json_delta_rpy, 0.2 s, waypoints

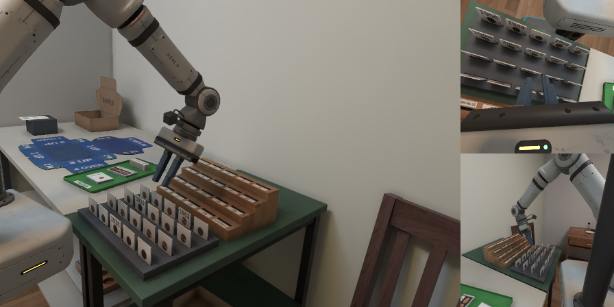R 210 407 940, -18 -44 -88, -96 -11 25, 18. Base. Camera 733 -138 1238, -50 82 -28, 84 53 8

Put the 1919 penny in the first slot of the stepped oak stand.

{"arm": {"position": {"x": -17.9, "y": -5.1, "z": -7.9}, "rotation": {"roll": 12.3, "pitch": 1.8, "yaw": 18.7}}, "base": {"forward": -0.1, "left": 0.0, "turn_left": 0.0}}
